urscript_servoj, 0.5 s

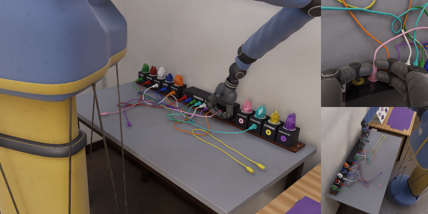R joints 68 68 -109 101 -33 -5 54, 636 -430 44, 20 31 -93, 42 83 37, 2, tips 0 -14 159, 15 8 161, -15 13 161. Torso joints 919. Base. Camera -837 -649 723, 86 30 -41, 34 -94 2
servoj([1.1872, 1.1800, -1.9104, 1.7690, -0.5725, -0.0831, 0.9400])
rq_move(251)
set_thumb([0.000, -0.014, 0.159])
set_index([0.015, 0.008, 0.161])
set_middle([-0.015, 0.013, 0.161])
set_torso([0.919])
set_base([0.000, 0.000, 0.0000])

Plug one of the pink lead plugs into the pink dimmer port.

servoj([1.1881, 1.1807, -1.9076, 1.7661, -0.5732, -0.0830, 0.9395])
rq_move(230)
set_thumb([0.000, -0.021, 0.159])
set_index([0.015, 0.019, 0.160])
set_middle([-0.015, 0.019, 0.160])
